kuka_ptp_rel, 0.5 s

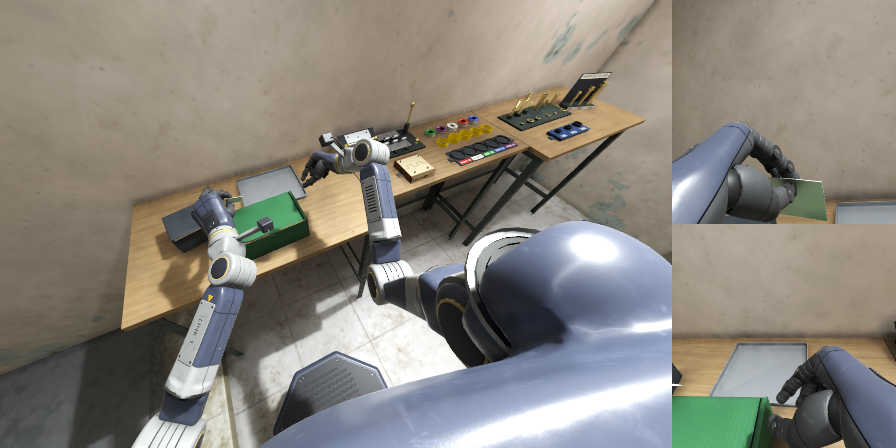R joints 9 34 5 87 34 -80 17, 609 -171 159, 12 66 -74, 99 -17 0, 5, tips 15 32 125, 15 61 125, 6 44 74, -10 40 66, -21 39 60. L joints 20 18 -56 99 -56 -46 89, 595 52 189, 81 -21 -55, -59 -36 -72, 0, tips 15 -41 123, 23 -51 125, 6 -61 124, -10 -42 58, -22 -41 52. Torso joints 591. Base. Camera 101 -32 624, 54 -26 -80, -43 -90 0

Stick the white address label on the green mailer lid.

R: PTP_REL {A1 -0.02, A2 -0.01, A3 -0.01, A4 0.07, A5 -0.03, A6 -0.03, A7 0.05}
R: GRIP(5.2)
L: PTP_REL {A1 -15.07, A2 4.86, A3 0.17, A4 -8.15, A5 -10.25, A6 -11.70, A7 19.88}
L: SET_thumb({thumb_x 1.0, thumb_y -0.3, thumb_z 0.9})
